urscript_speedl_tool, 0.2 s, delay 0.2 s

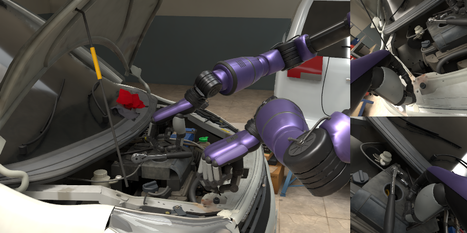R -37 654 1765, -7 100 1, -99 -7 14, 0, tips 27 65 194, 32 95 198, 11 77 117, -18 72 104, -38 70 95. L 152 669 1409, -7 100 -1, 100 7 7, 0, tips 30 -67 195, 32 -94 199, 11 -79 110, -18 -75 98, -39 -73 89. Camera 726, 0 27 96, 100 -1 0

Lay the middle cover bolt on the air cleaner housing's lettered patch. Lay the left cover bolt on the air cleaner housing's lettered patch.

speedl(in_tool([0.000, 0.000, 0.000, 0.00, 0.00, 0.00]), a=5) # right
rq_move(231) # right
set_thumb([0.007, -0.041, 0.007]) # right
set_index([-0.010, 0.067, 0.003]) # right
set_middle([0.000, 0.000, 0.020]) # right
set_ring([0.002, -0.015, 0.030]) # right
set_little([0.003, -0.015, 0.021]) # right
speedl(in_tool([0.000, 0.000, 0.000, 0.00, 0.00, 0.00]), a=5) # left
rq_move(255) # left
set_thumb([0.000, 0.000, 0.000]) # left
set_index([0.000, 0.000, 0.000]) # left
set_middle([0.000, 0.000, 0.000]) # left
set_ring([0.000, 0.000, 0.000]) # left
set_little([0.000, 0.000, 0.000]) # left
